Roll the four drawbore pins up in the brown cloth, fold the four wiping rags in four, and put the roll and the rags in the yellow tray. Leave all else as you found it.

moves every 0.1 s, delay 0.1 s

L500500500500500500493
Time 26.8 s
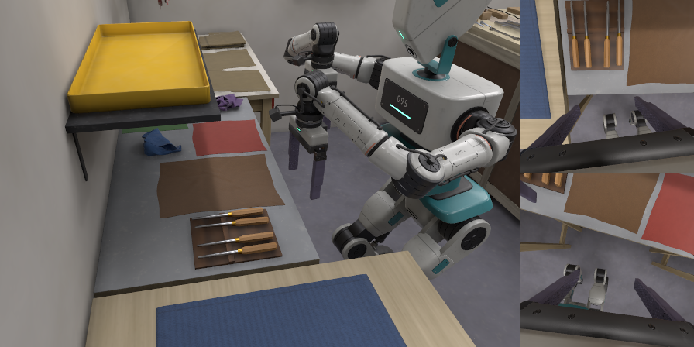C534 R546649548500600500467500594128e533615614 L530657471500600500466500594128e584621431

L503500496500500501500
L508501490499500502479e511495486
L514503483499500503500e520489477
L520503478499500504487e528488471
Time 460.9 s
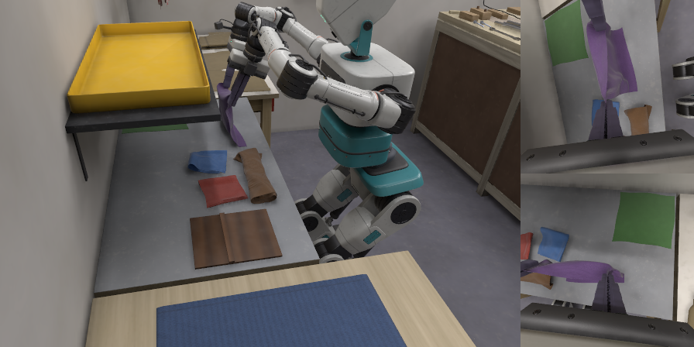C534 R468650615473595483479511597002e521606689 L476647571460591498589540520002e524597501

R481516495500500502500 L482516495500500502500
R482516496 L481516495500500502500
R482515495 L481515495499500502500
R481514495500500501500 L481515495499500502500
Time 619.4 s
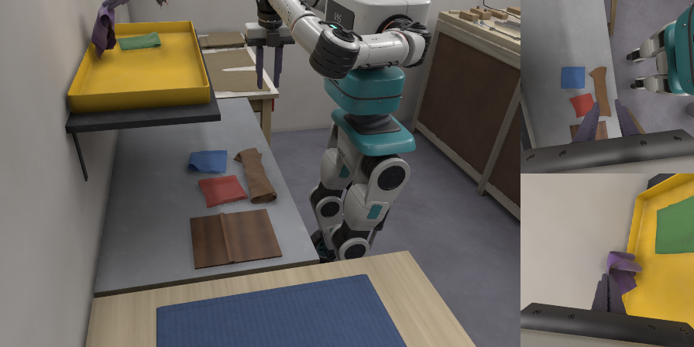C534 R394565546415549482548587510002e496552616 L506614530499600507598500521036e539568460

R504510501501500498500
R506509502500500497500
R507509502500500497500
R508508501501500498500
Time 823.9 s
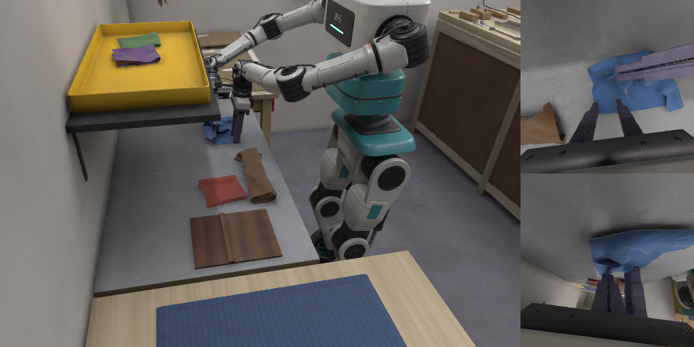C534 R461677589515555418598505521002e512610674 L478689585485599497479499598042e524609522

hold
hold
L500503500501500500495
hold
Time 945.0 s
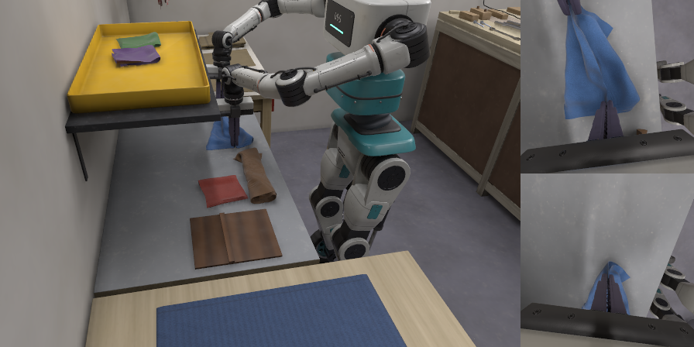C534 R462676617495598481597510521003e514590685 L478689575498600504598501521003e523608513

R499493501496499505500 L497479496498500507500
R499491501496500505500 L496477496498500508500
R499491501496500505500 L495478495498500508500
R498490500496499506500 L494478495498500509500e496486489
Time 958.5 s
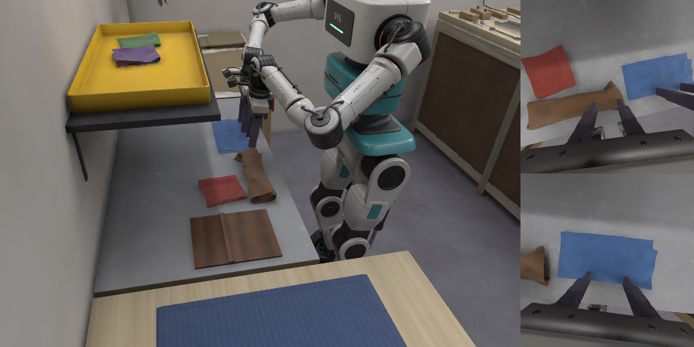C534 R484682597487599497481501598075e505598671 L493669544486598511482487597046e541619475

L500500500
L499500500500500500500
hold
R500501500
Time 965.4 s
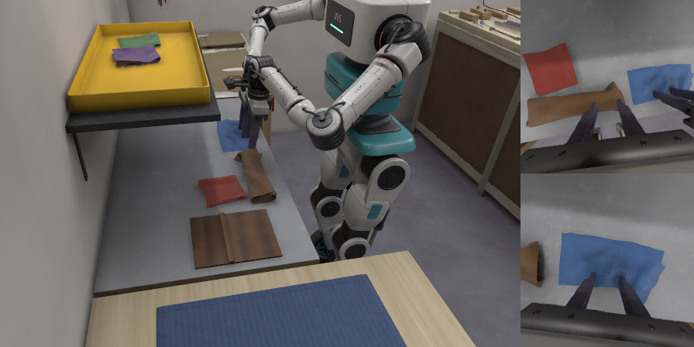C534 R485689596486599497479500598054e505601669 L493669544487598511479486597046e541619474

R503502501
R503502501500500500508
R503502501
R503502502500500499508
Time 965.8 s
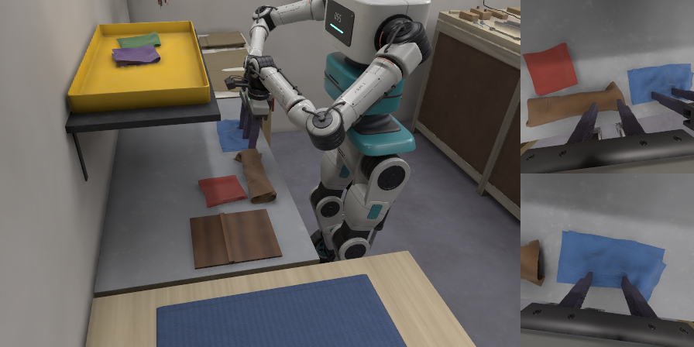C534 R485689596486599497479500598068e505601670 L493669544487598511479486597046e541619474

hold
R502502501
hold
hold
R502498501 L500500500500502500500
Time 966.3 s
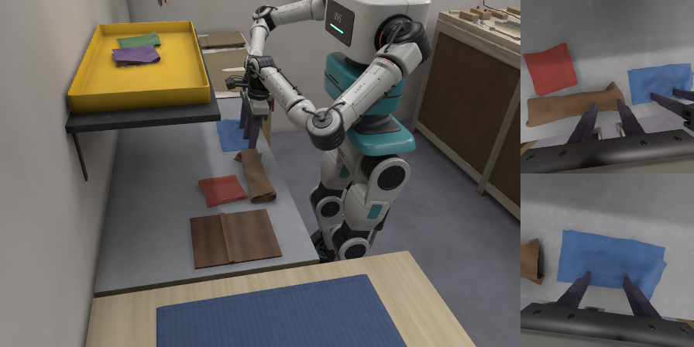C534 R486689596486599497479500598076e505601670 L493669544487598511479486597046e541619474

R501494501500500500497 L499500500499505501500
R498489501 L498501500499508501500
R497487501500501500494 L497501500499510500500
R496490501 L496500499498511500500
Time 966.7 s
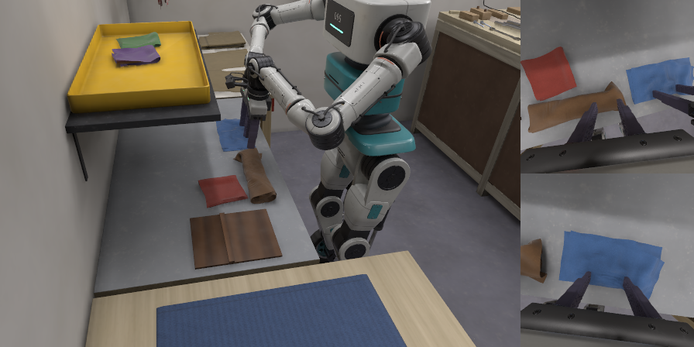C534 R486685597486599497479500598076e505600671 L492669544487598512488487598046e541618474

R496493502 L496500500498512500500
R494496504 L496501501498514500500
R492497505500500499494 L494501501498515501497
R491498506 L492502502498515501500
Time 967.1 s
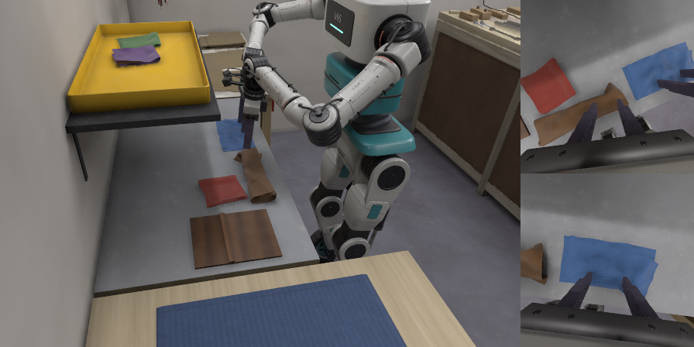C534 R484683597486599497479500598070e505598672 L491669544489599511505490599046e539616475

R489498507500500500496 L492503503498515500500
R488498508 L491502505498515500500
R487499509500500500496 L490502505498515501500
R487499509 L491503505498515501500
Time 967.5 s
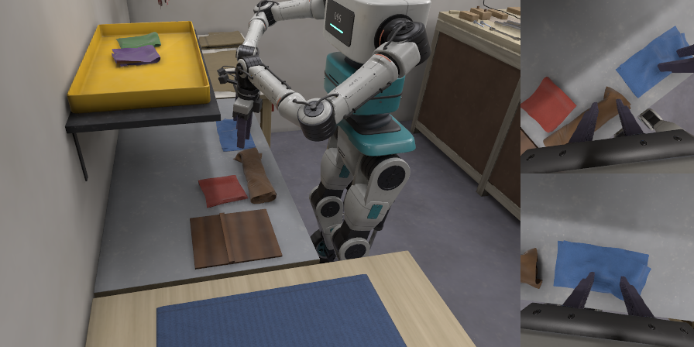C534 R480682601487599497479500598060e506597673 L487670545491599510528493596043e536614478

R488499509500500499496 L492503506499515501500
R488499509 L492503506499515501500
R488500509501500500497 L492504506498515500500
R490500508 L493504506498515500500
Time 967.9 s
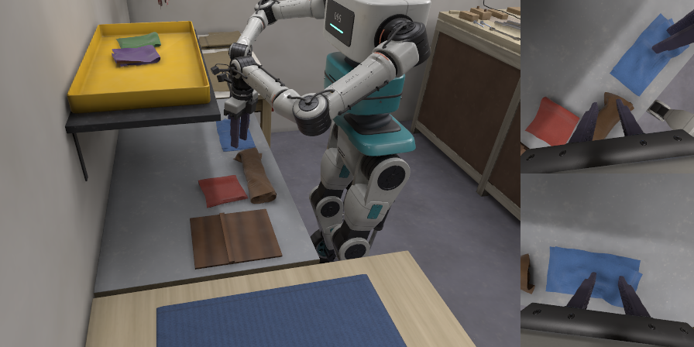C534 R473681605488599497479500598049e507595675 L483671548493599510552496585043e533612481

R490500507500500500500 L494504506498515501497
R491500506 L495504506498516501500e493493507
R491500506500500500496 L495505506498516501500
R491501506 L494505507498515501500
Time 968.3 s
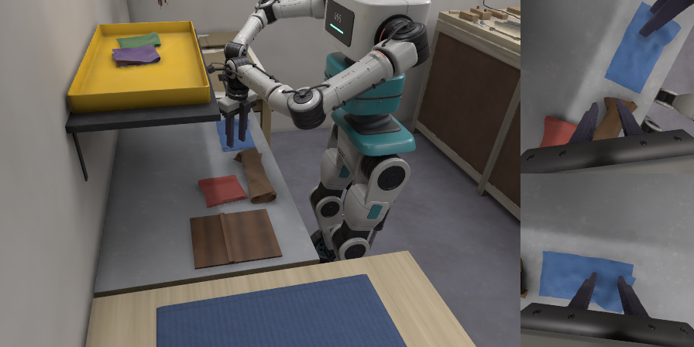C534 R469682608488599497479500598045e507595676 L480673551494600508571499571042e530610485

R491501506500500499500 L495506507498515500500
R491501507 L495507508498515500500
R492501506500500500496 L495508508498515501500
R492502506 L496508508498515501500
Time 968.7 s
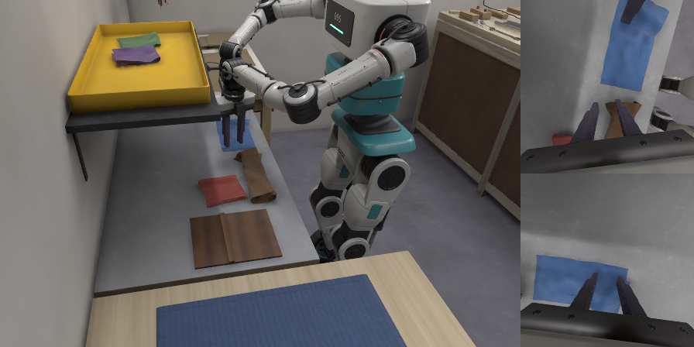C534 R465682611489599497479500598041e507595676 L478676554496600506585500552040e527609490

R492502506 L496508508498515501497
R492502506 L496508508498515501497
R493503505500500499497 L496508508498514501497
R495503504 L497507507499511501497
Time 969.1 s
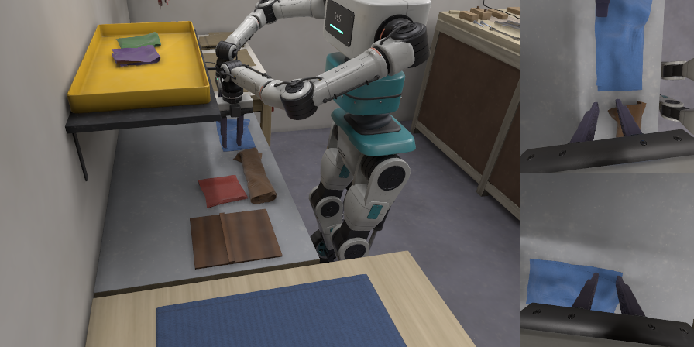C534 R462683613489599498479500598038e507595676 L476680557496600504595503531040e526609495

R496501502 L498505505499508500500
R498500502 L499503502500504500500
hold
hold
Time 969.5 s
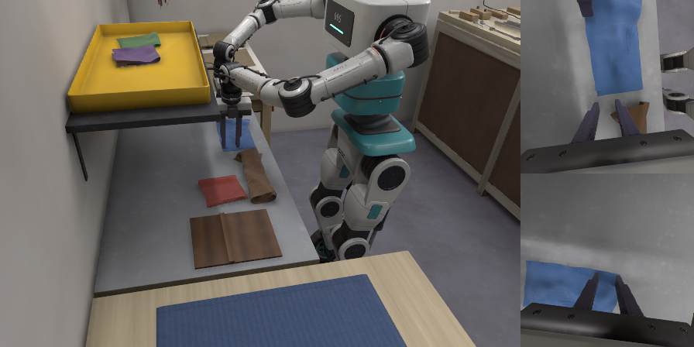C534 R460683614490599497479500598038e507595676 L475682559496600503598503522037e525609499

L500500501500500500500
hold
hold
hold
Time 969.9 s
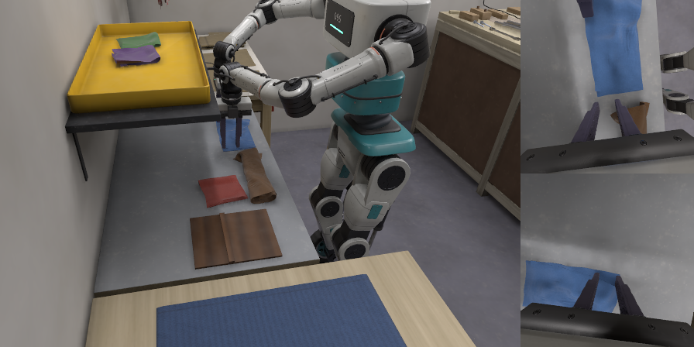C534 R461683614490599498479500598038e507595676 L475682559496600503598503521037e525609499

R499502500500501500500 L500502502499501500500
R497503500500503500500e497498497 L500504505499502499500
R497505500500505500500 L501507508498503498500
R496505500500506500500 L501508508498504498500
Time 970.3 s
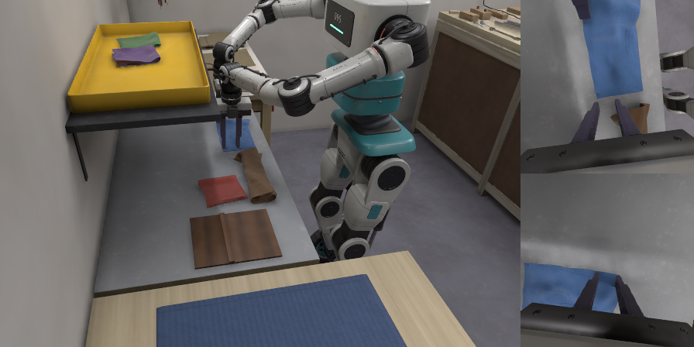C534 R460684614490599498482500598038e507594676 L475683561497600502598503519037e525609500

R497506501500506500500 L500508508498505499500
R497505501500505500500 L500508506498505499500
R498505500500504500500 L500508503498503499500
R499505500500503500500 L500507501498502499500
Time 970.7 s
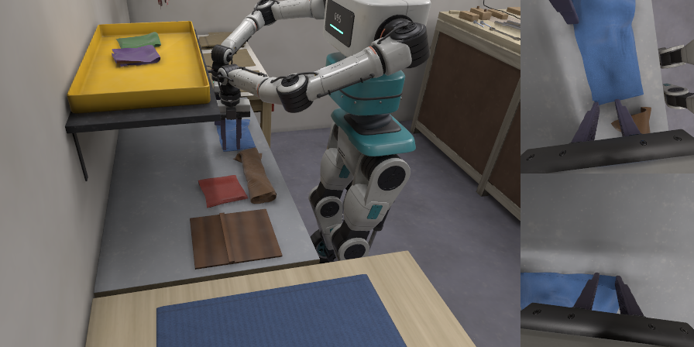C534 R459687615490599499490500600038e506595674 L476687564500600499599501512037e524609507

R500506500500502500500 L500506500
R501506500 L501505500
R501504500 L500504500
R500503500 L500503500
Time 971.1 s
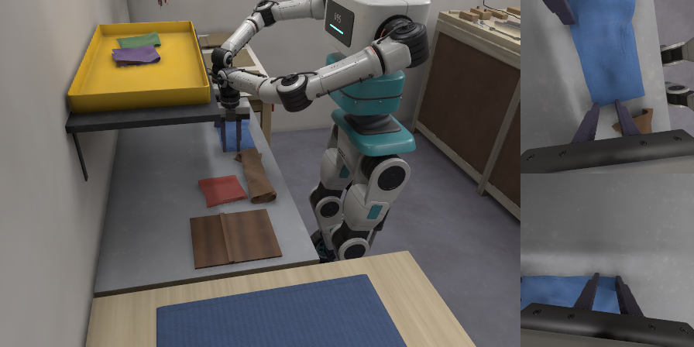C534 R458689615490599499493500600038e506597673 L476689564500600498599500511037e524610509

hold
hold
L500500499
L501498498
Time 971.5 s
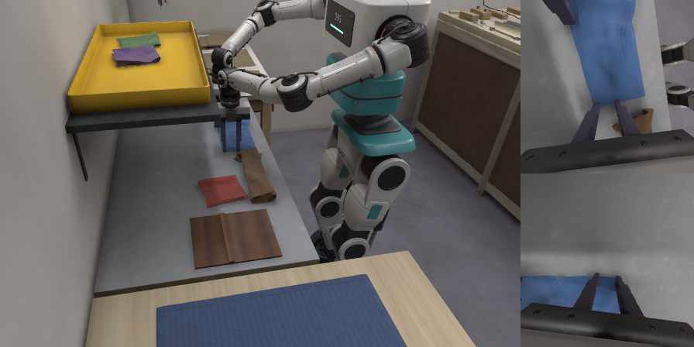C534 R458689615490599499493500600038e506597673 L476689564500600498599501511037e524610510

L501498498
L500499498
hold
L500502500
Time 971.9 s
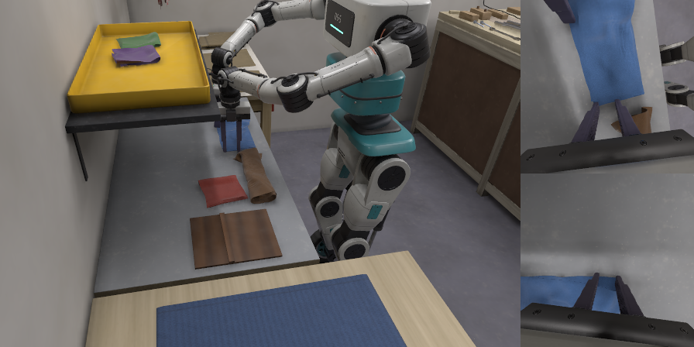C534 R458689615490599499493500600038e506597673 L476688563500600498599500511037e524610508

L500503500
L500504500
hold
hold
R500503500500500500492 L500502500500500500493
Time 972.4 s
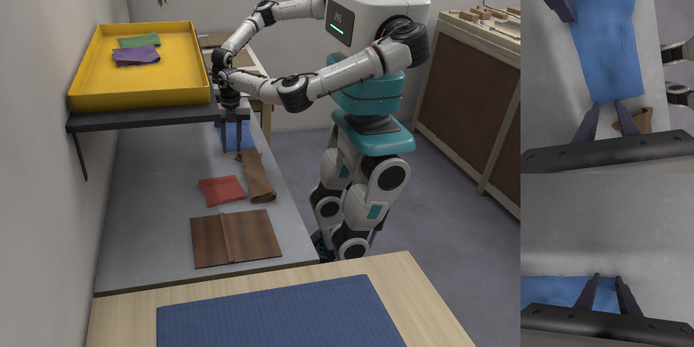C534 R458689615490599499493500600038e506597673 L476689563500600498599500511037e524610509

hold
hold
L500502500500500500504
hold
hold
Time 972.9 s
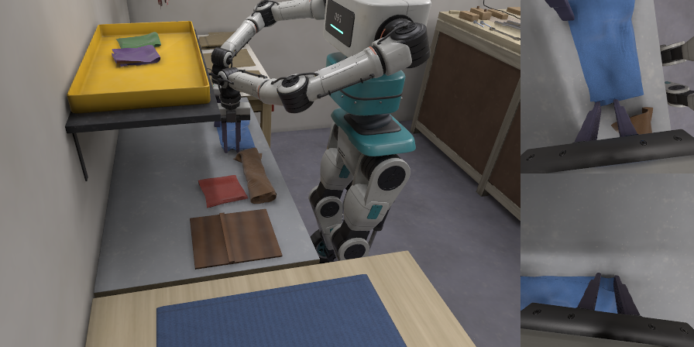C534 R458689615490599499493500600030e506597673 L476689563500600498599500511031e524610508

R500503501500500500495 L500502500500500500495
hold
hold
hold
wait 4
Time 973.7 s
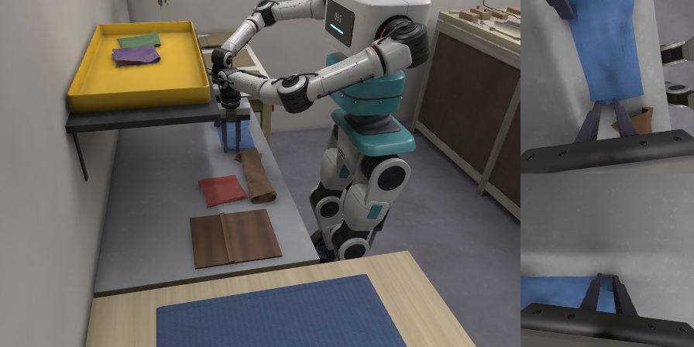C534 R458689615490599499493500600026e506597673 L476689563500600498599500511031e524610508

hold
hold
R501503501500500500494 L499502500500500499494
hold
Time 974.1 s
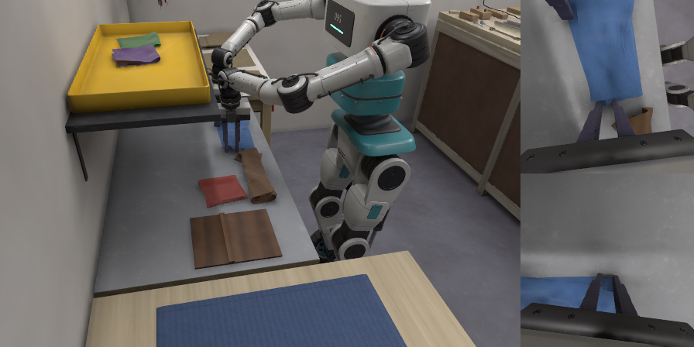C534 R458689615490599499493500600026e506597673 L476689563500600498599500511020e524610508

L500502499
hold
hold
hold
R500503501500500500494 L500502499499500500495
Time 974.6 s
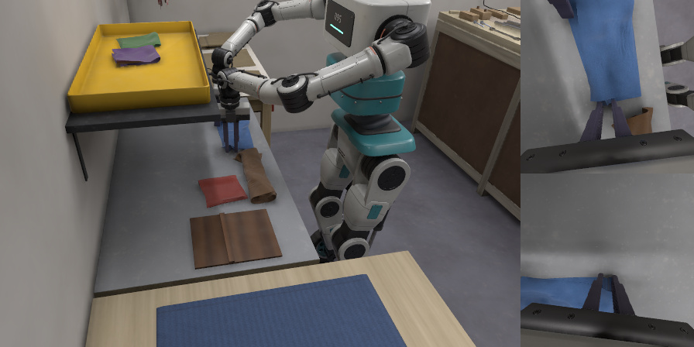C534 R458689615489599499493500600020e506597674 L476689563500600498599500511020e524610509

hold
hold
hold
hold
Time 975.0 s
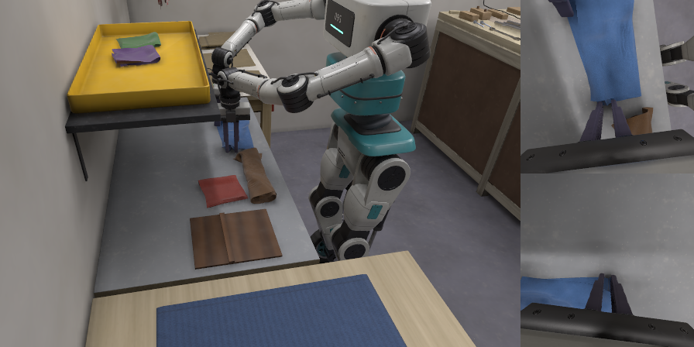C534 R458689615489599499493500600015e506597674 L476689563500600498599500511017e524610509

hold
R500503501501500500495 L500502499500500500495
hold
R500503501500500499495
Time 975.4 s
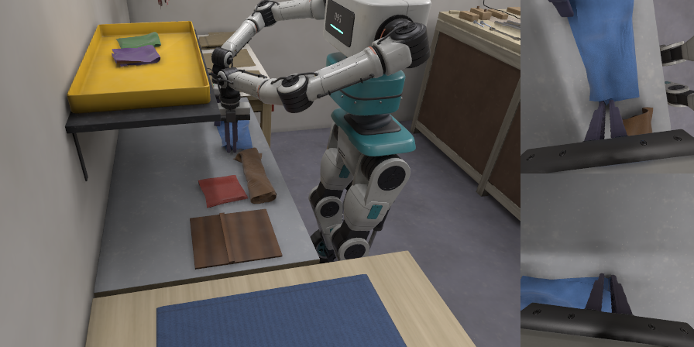C534 R458689615489599499493500600015e506597673 L476689563500600498599500511010e524610509

hold
hold
hold
R500503501501500500496 L500502499499499500497
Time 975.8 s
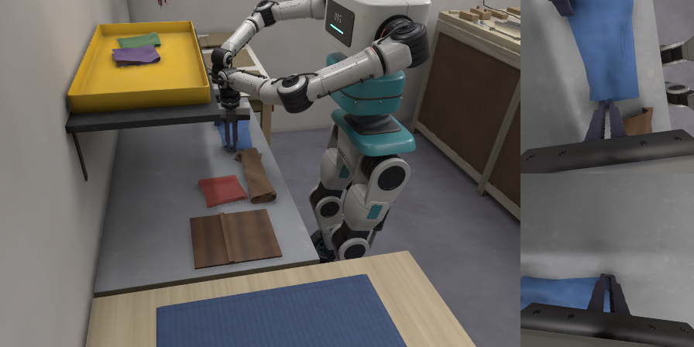C534 R458689614490599499493500600010e506597673 L476689563500600498599500511010e524610508

L500502499499499500497
R500503501500500500504 L500502499500500500497
hold
hold
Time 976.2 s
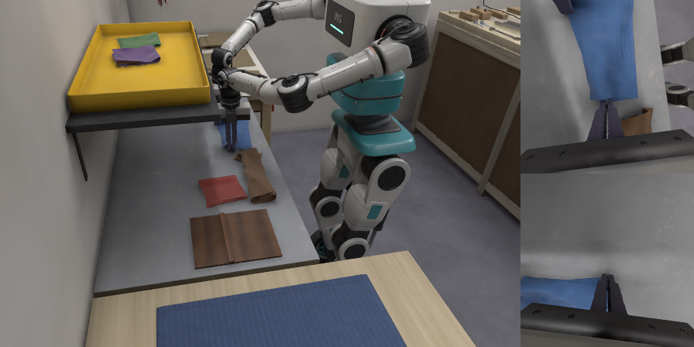C534 R458689614490599499493500600004e506597673 L476689563500600498599500511005e524610508

hold
R501503502500500500495 L500502499499500499495
hold
hold
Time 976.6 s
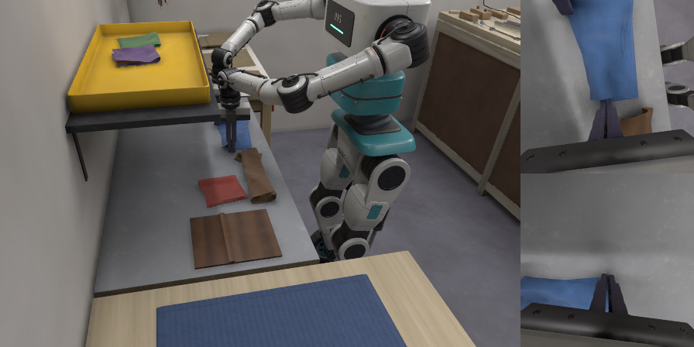C534 R458689614490599499493500600006e506597673 L476689563500600498599500511002e524610509

hold
hold
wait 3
R501498501 L500498500500499501500
R502492500500499500500 L501494501501499502500
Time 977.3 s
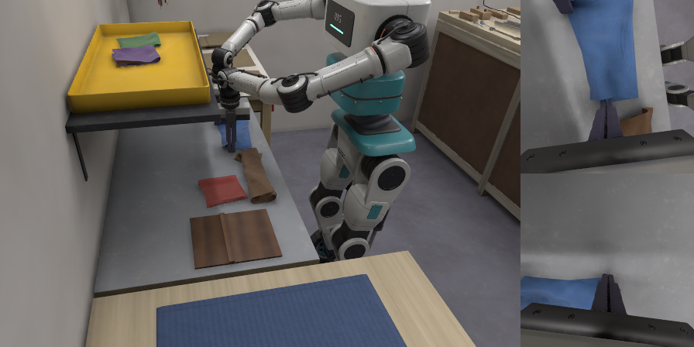C534 R459689614490599499492501600002e506597674 L476689564500600498599500511002e524610509

R502485499500497501500 L501488502502498503500
R504481498499496501500 L502484502502498503500e499493487
R504479499498497501500 L502482502502498503500
R505480500498497501500 L503482503502498503500
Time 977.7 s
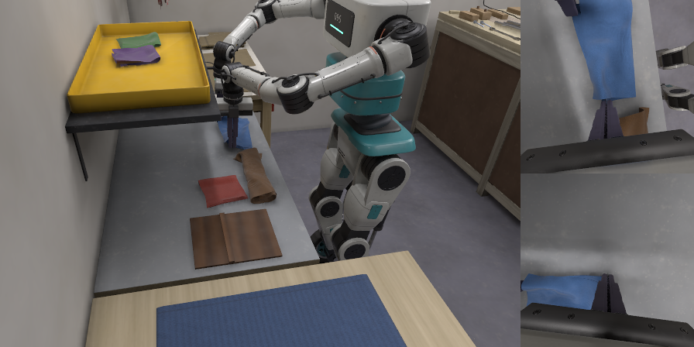C534 R460682614488599497488502599002e507594676 L477684564495600501599504514002e524609504

R506481501499497500500 L504483503502498503500
R506480501499498500500 L505483502501498502500
R507481501499498500500 L505482502501499502500
R508482502499498500500 L506482502501499502500
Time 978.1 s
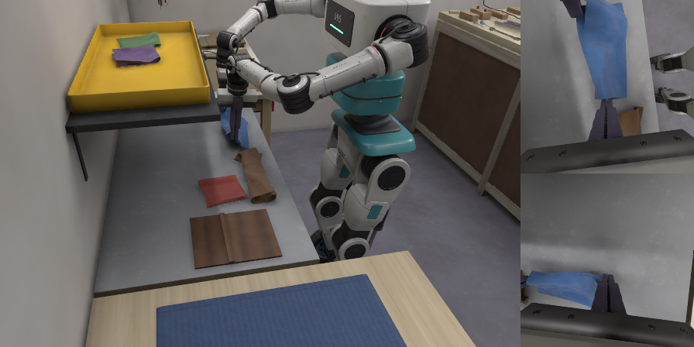C534 R462674614488599495485503599002e509591680 L478677565492600503598508517002e524607500

R509481502498498500500 L507482502502498502500
R510481502498498499500 L508482503502498502500
R511482503499497499500 L509482503501498502500
R510483503499497500500 L509483502501499502500
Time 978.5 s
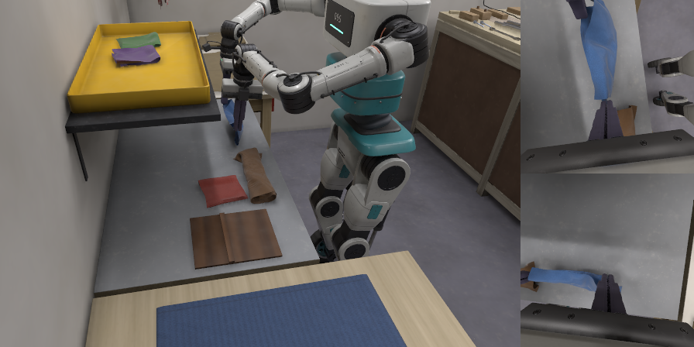C534 R467665615488599492482506598002e513588684 L482668567487599505597512519002e524605496

R508486503 L507486502501499502500
R507491502499499500500 L505490502
R504496501
L501499500
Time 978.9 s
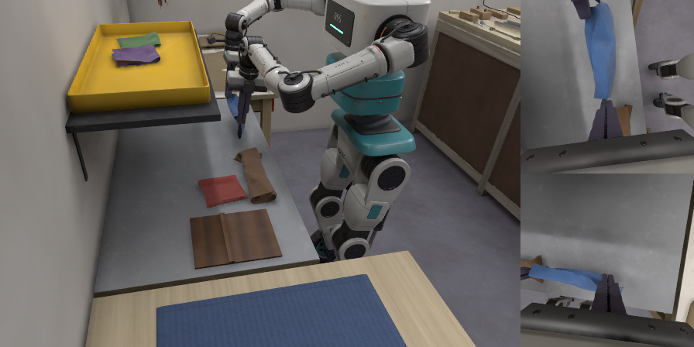C534 R470660617488599490479507598002e516585688 L484662567485599506597514521002e524603494

R499500500
hold
hold
hold
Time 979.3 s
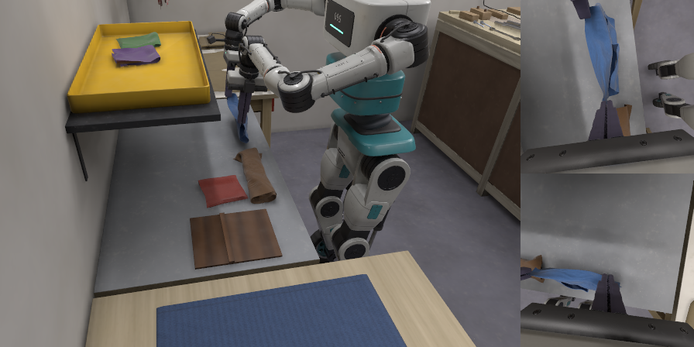C534 R470660617488599490479507598002e516585688 L485662567485599506597513521002e524603494

hold
hold
hold
hold
